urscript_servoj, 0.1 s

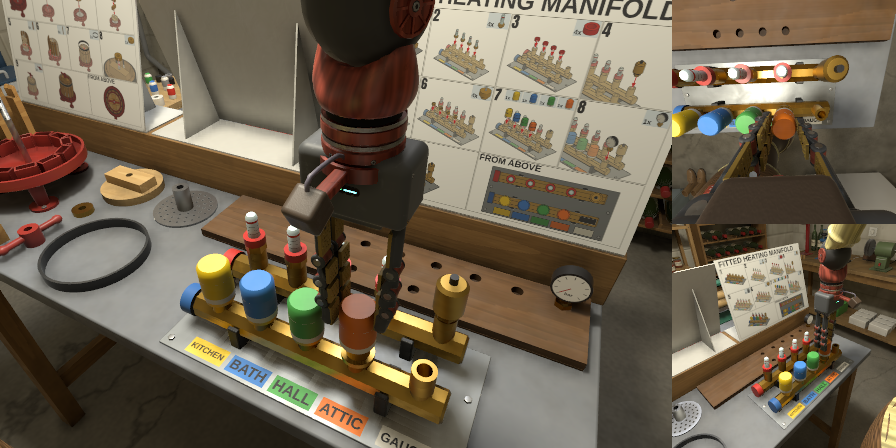R joints 40 4 42 104 0 31 -24, 381 -289 996, 0 0 -100, -27 -96 0, 38. Torso joints 325. Base. Camera 86 -332 1322, 78 17 -60, 21 -98 -2
servoj([0.6918, 0.0632, 0.7248, 1.8100, 0.0013, 0.5420, -0.4242])
rq_move(182)
set_torso([0.325])
set_base([0.000, 0.000, 0.0000])

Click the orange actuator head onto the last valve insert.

servoj([0.6914, 0.0679, 0.7305, 1.8094, 0.0021, 0.5295, -0.4244])
rq_move(207)
